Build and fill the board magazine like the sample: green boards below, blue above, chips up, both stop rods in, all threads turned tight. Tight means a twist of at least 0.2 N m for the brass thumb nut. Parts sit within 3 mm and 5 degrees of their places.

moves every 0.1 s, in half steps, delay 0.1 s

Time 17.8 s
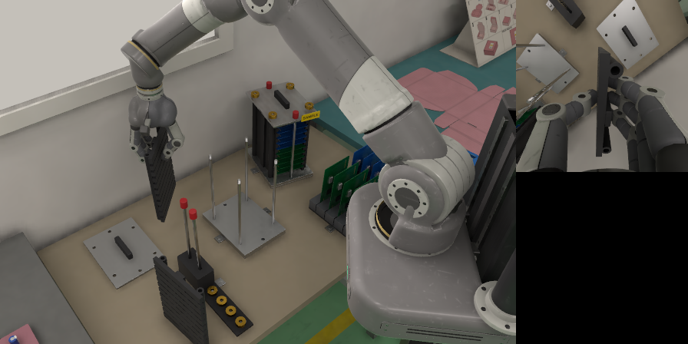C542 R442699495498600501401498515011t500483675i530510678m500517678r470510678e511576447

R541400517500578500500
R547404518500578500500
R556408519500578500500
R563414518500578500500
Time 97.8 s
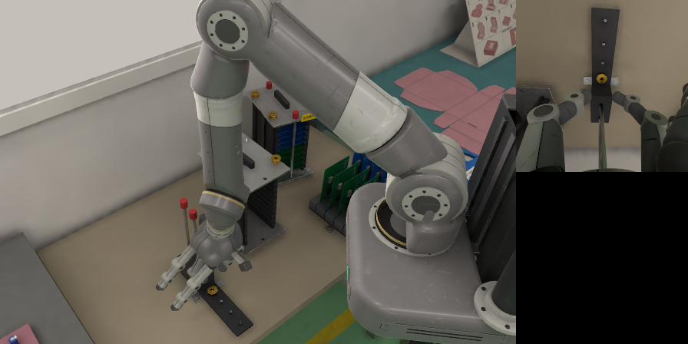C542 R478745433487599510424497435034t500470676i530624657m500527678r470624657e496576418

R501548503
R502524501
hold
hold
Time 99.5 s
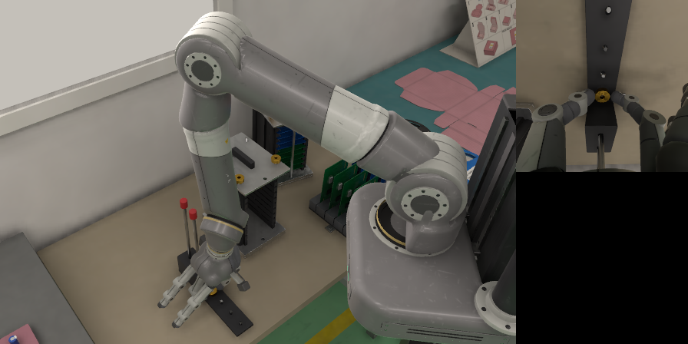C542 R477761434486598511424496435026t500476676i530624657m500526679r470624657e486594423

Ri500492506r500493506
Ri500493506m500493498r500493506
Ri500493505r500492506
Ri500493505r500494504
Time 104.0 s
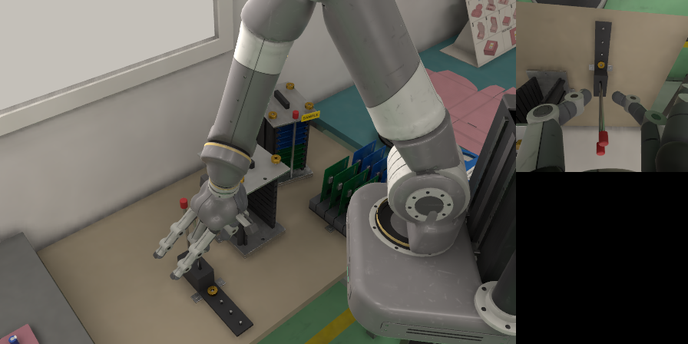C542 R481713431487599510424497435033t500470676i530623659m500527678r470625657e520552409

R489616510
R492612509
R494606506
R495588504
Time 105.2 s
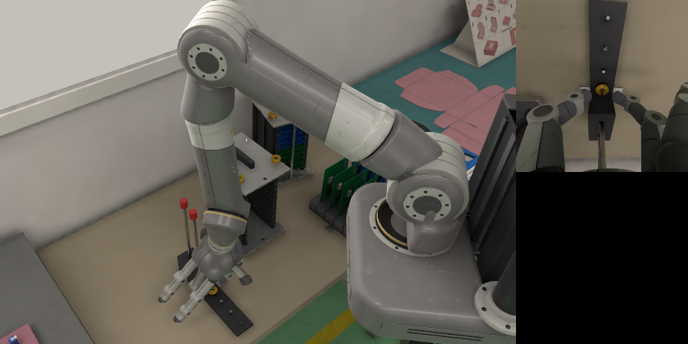C542 R478755434486598511424496435033t500470676i530623659m500527678r470625657e488588418

R495526501e490526513
R499522502e491522511
R499514502t500504500i500502498m500496500
R500508500t500505500m500495500
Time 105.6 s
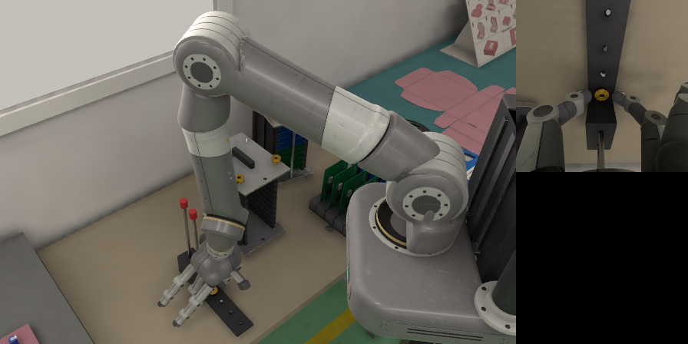C542 R477760434486598511424496435033t500470676i530623659m500527678r470625657e486593420

R498502499499502502500
Rt500505500m500495500
R502498501500500500500t500505500m500495500
R502500501t500501500m500498500
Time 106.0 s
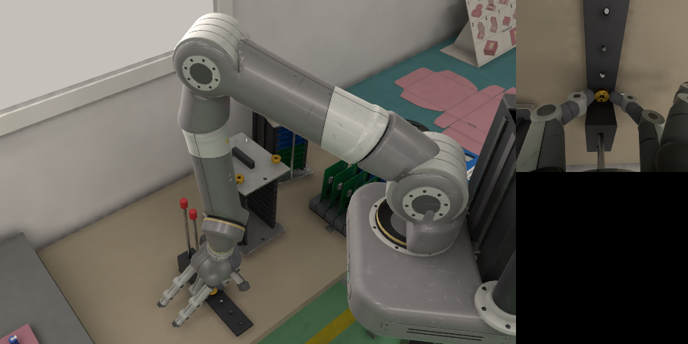C542 R477760434485598510424495436023t500475676i530622659m500522678r470625657e486594421

R500500500t500503499i500499500m500495498r500495504
Ri500496503r500493506
Rt500505499i500495504m500493498r500492506
R500498500i500498502r500492506
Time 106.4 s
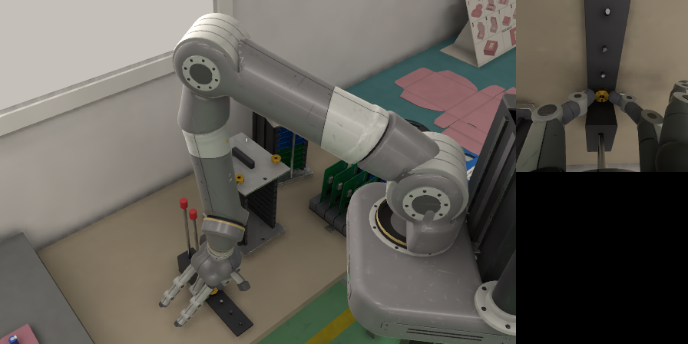C542 R477760434485598510424496435021t500476676i530616664m500521678r470620661e486594421

R500484500r500492506
R500466500i500501499r500493505
R500436500r500493505
R500410500i500499501r500494504
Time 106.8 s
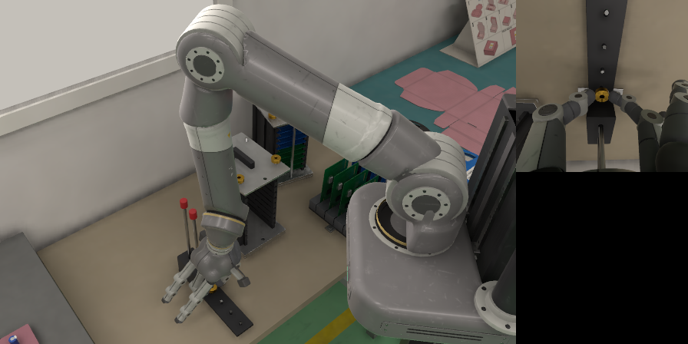C542 R477755434485598510424495435021t500477676i530614666m500521678r470611668e487590420

R503390499i500497502
R504382500
R505378503i500499501
R505376503i500498501
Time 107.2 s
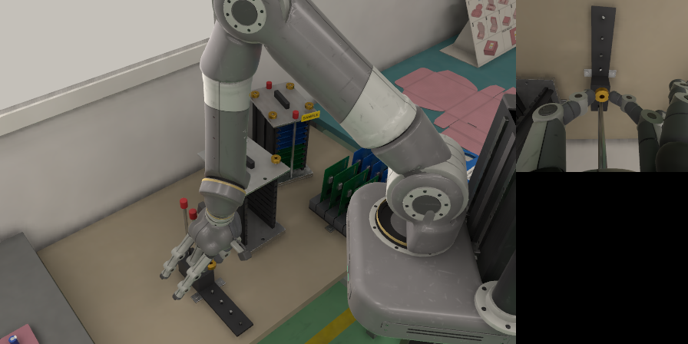C542 R477730434485598510424495435021t500477676i530611668m500521678r470606671e502568416

R508374502
R510374503i500500499
R510376506i500498501
R510376506i500496502
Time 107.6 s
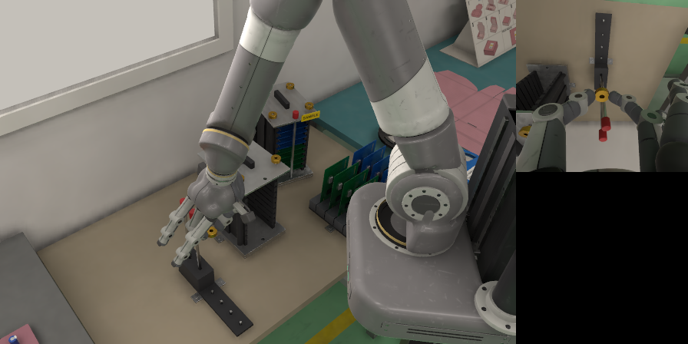C542 R479702435485598510424495435021t500477676i530610668m500521678r470606671e528548410

R512376507
R514374508
R516376509
R516376512
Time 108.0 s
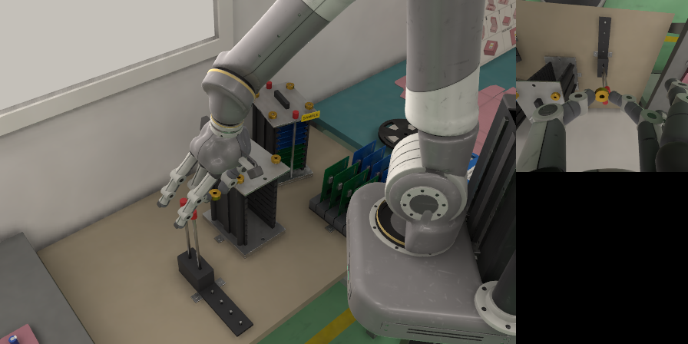C542 R482675436485598510424495435021t500477676i530606670m500521678r470606671e556539403

R515376514
R517376515e585502482
R519376518
R522378522
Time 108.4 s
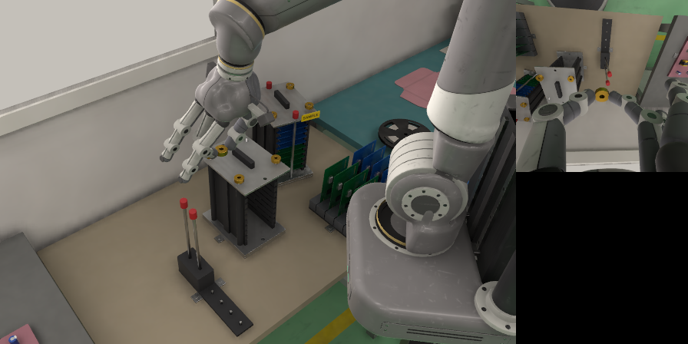C542 R487647439484598510424495435021t500477676i530606670m500521678r470606671e578538397

R523378528
R523380532
R525382540
R526388550
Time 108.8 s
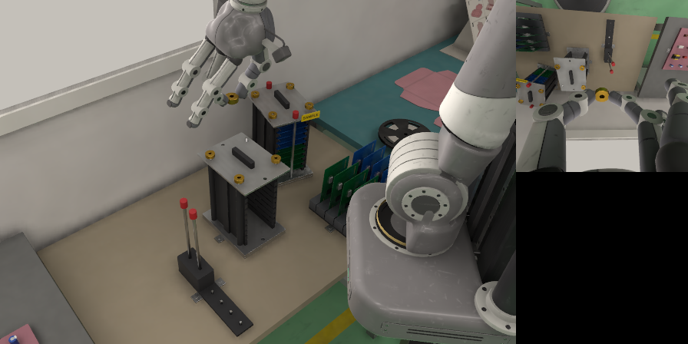C542 R492621445484598510424495435021t500477676i530606670m500521678r470606671e590539394

R525398564
R524412581
R518444601500500500500
R511482615
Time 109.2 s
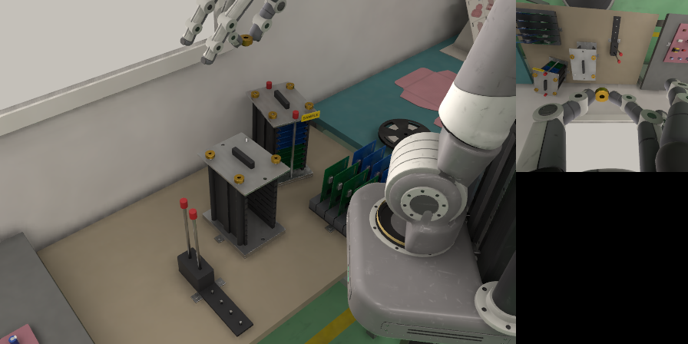C542 R498600460484598510424495435021t500477676i530606670m500521678r470606671e590539395

R503522618
R497554612
R493576600
R492588588
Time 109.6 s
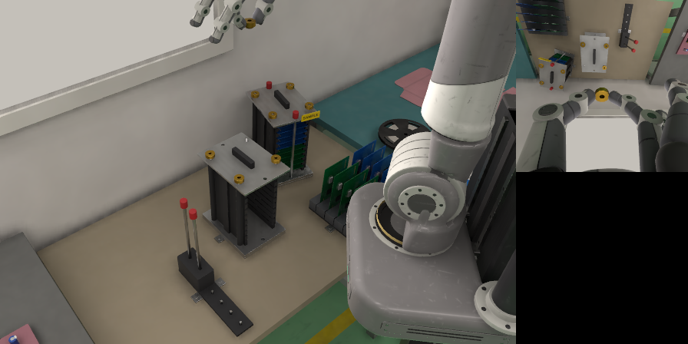C542 R499607485485598509424494435021t500477676i530606670m500521678r470606671e575538401

R493598579502500501500
R494606570
R494612561
R494614554
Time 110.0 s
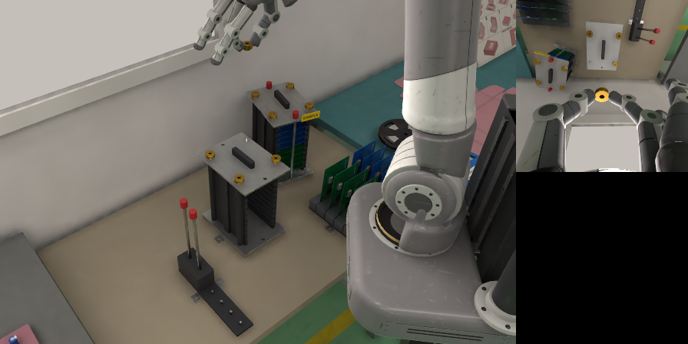C542 R497629501485598509424494435021t500477676i530606670m500521678r470606671e557539410

R496618546
R498620538501500503500
R498622531
R499624525
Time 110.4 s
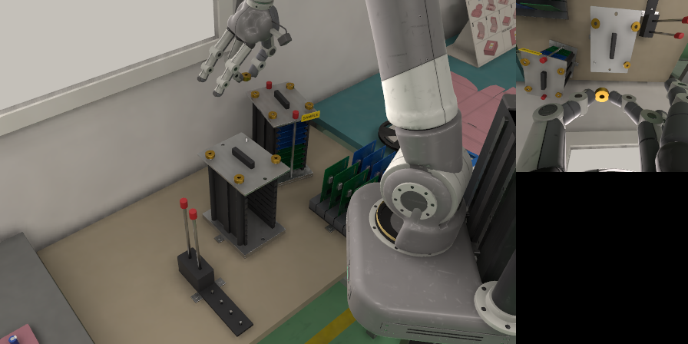C542 R497655511484598508424493435021t500477676i530606670m500521678r470606671e543544421

R499626518
R499626513
R499616509
R501600503
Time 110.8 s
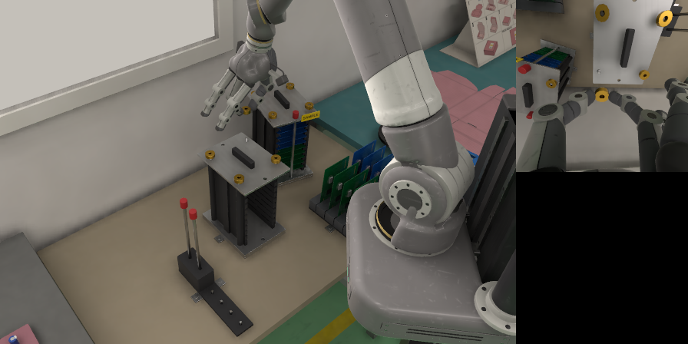C542 R496682515484598508424493435021t500477676i530606670m500521678r470606671e532553433

R500574500
R499550497
R499524497
hold
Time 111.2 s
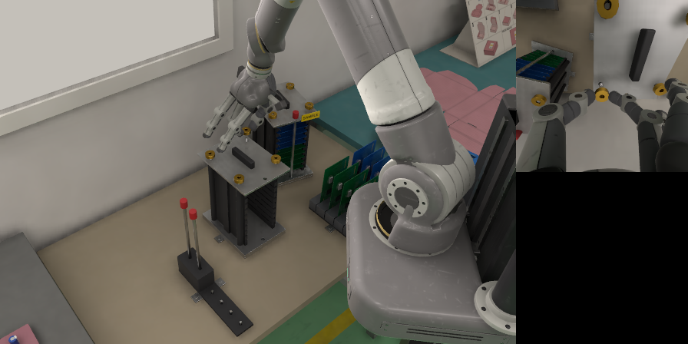C542 R497697516484598509424494435021t500477676i530606670m500521678r470606671e528559442

hold
R500500500
hold
R500502500
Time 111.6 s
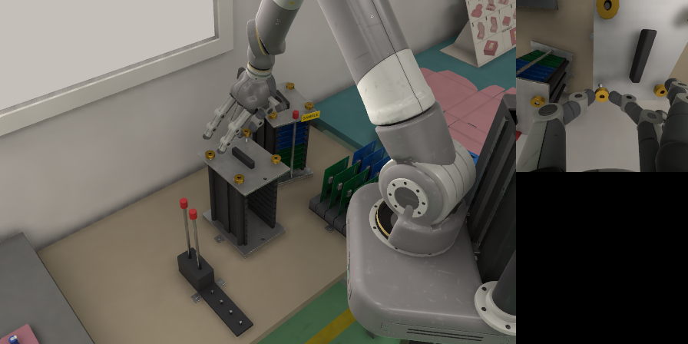C542 R497697516484598509424493435021t500477676i530606670m500521678r470606671e528559442

R502504501
R503506499
R502506501
R500506500
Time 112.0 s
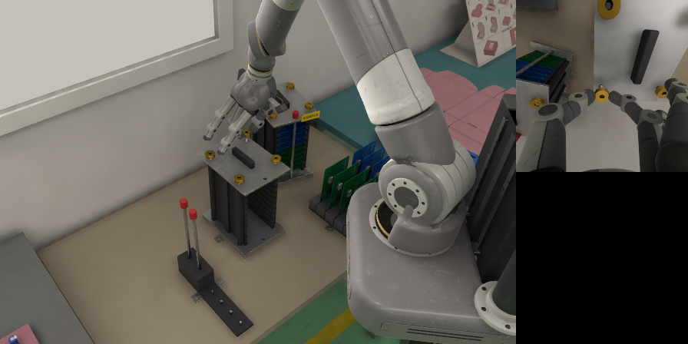C542 R497698516484598509424493435021t500477676i530606670m500521678r470606671e528560443

R500506500
hold
R501504498
hold
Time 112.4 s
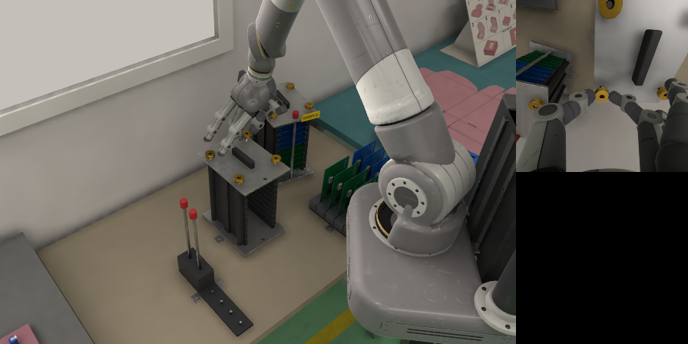C542 R497699516484598509424493435021t500477676i530606670m500521678r470606671e528560443

hold
hold
R500502500
R500504500
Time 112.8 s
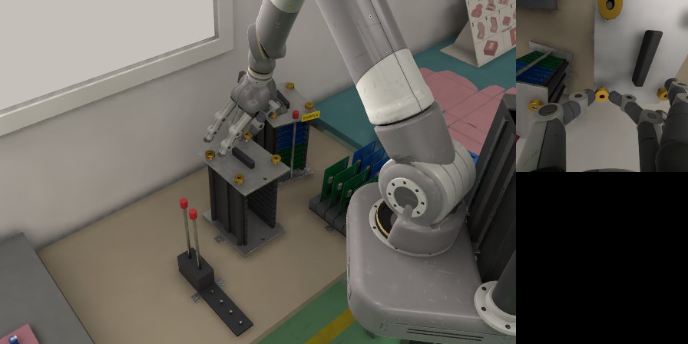C542 R497699516484598509424493435021t500477676i530606670m500521678r470606671e528560443

R500504500
R500504500t500503499m500495499
Rt500501500m500498500
Rt500499500m500501500
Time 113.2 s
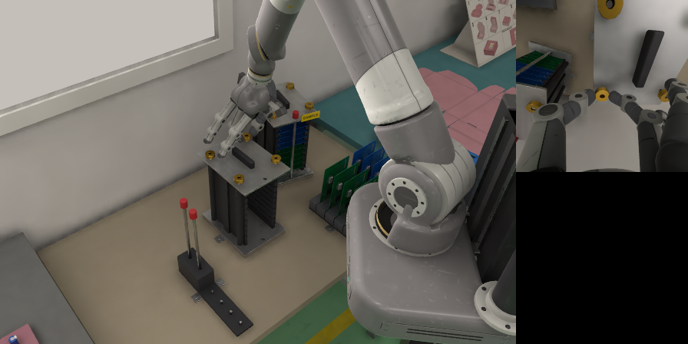C542 R497700516484598509424493435021t500477676i530606670m500521679r470606671e527561444

Rt500497500m500502499
Rt500496500m500503499
Rt500495500m500504500
Rt500495500i500509494m500504500r500509494
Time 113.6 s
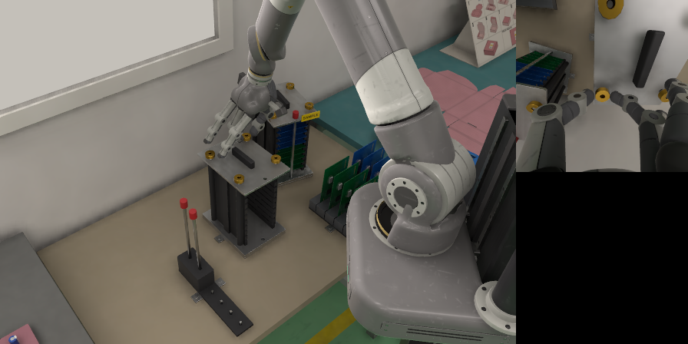C542 R497700516484598509424493435026t500474676i530606670m500524678r470606671e527561444

Ri500513492r500514490
Ri500514490r500515489
Ri500509492r500510492
Ri500505496r500506495
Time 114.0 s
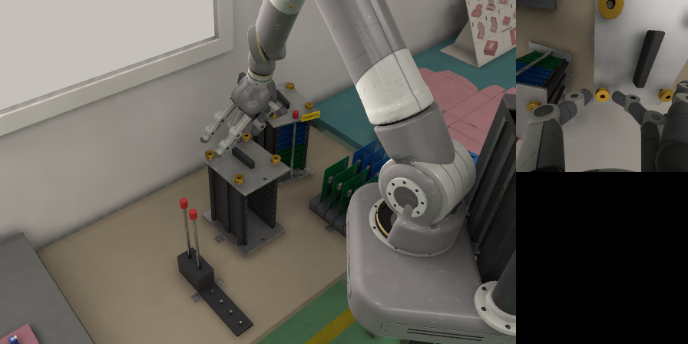C542 R497700516484598509424493435034t500470676i530619662m500527678r470620661e527561444

Ri500503497
Rr500502498
Ri500505496
Ri500505496r500501499
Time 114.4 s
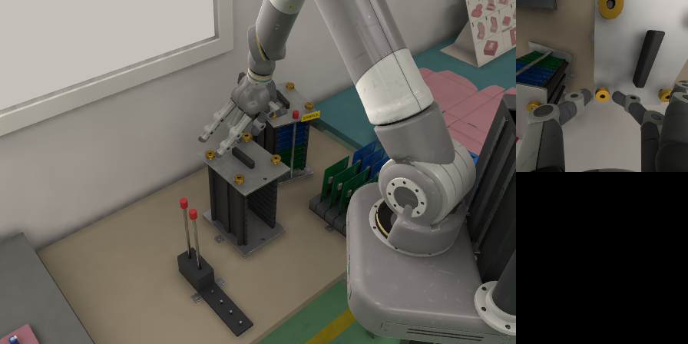C542 R497700516484598509424493435034t500470676i530617663m500528678r470624658e527561444

R500498500
R500490500i500505496
R500478500
R499464497
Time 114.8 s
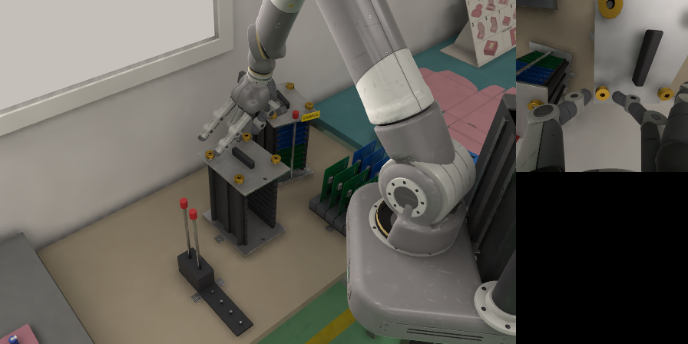C542 R497699516484598509424493435034t500470676i530623659m500528678r470625657e528560444

R499458497
R500466500
R501478503
R499490502
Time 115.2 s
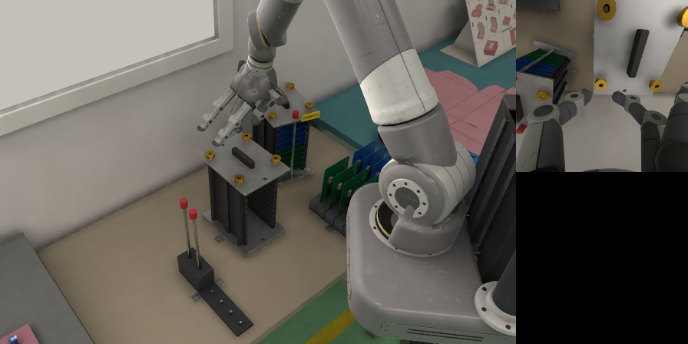C542 R497691516484598509424493435034t500470676i530623659m500528678r470625657e530557440

hold
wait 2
Rt500497501i500501499m500503501r500499501
Rt500483505i500494505m500518505r500491508
Rt500459506i500485511m500537505r500479516
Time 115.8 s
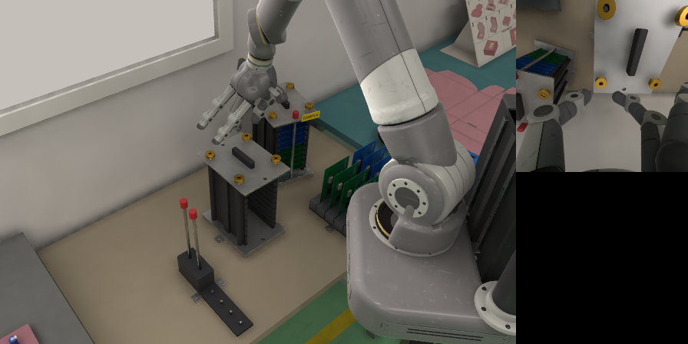C542 R497690516484598509424493435035t500470676i530623659m500528678r470624657e530557439

Rt500445500i500477515m500551500r500473518
Rt500453495i500481511m500541496r500478513
Rt500472493i500491504m500525495r500485507
Rt500486495i500500499m500513496r500491503
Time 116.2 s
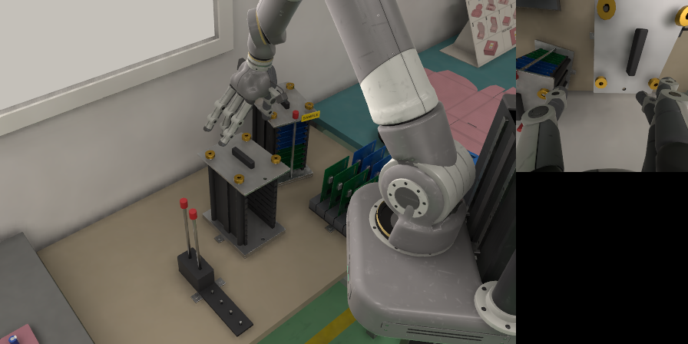C542 R497690516484598509424493435133t500421681i530596677m500577682r470599675e530557439

Ri500504497
Ri500504497
R495498497
R483496490497500501500i500505497
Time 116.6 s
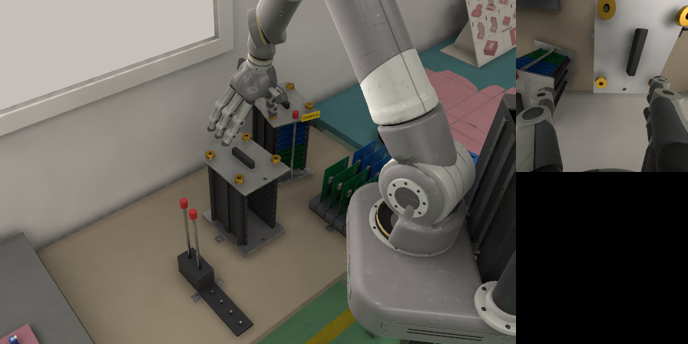C542 R497690516484598509424493435152t500408676i530590680m500590678r470590678e530557439

R462494478490500501500i500505497e480508495
R437494465481498501500i500505497
R419496457476498502500i500505497
R412500453473498503500i500506496
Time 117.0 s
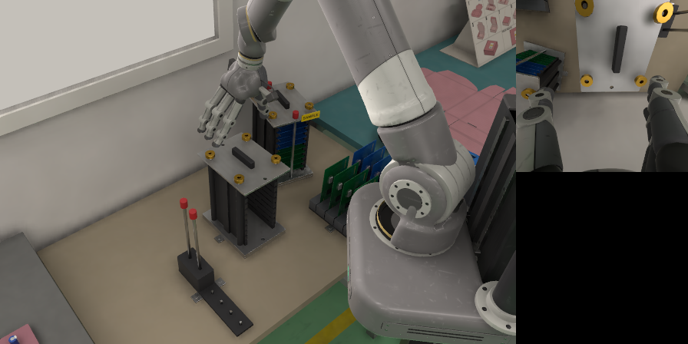C542 R488689511483599501425488435152t500407676i530588681m500590678r470590678e526558438

R425512458477496503500
R449524472486498501500
R474530485493500500500
R491530495
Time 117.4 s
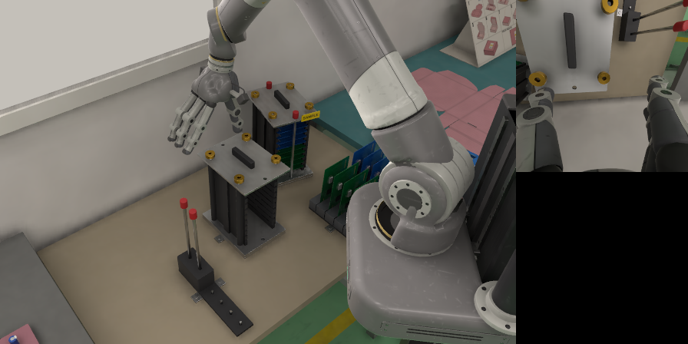C542 R472692502482597485426477437152t500407676i530587682m500590678r470590678e520564442

R500522500
hold
hold
hold
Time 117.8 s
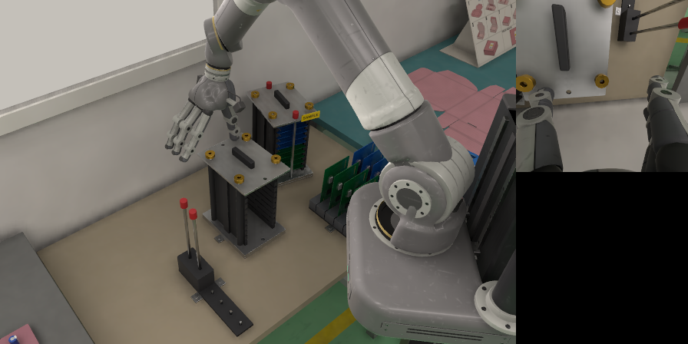C542 R471696501482597485426476437152t500407676i530587682m500590678r470590678e518567444

R520502521499498502500
R541502540
R554500531
R554500506
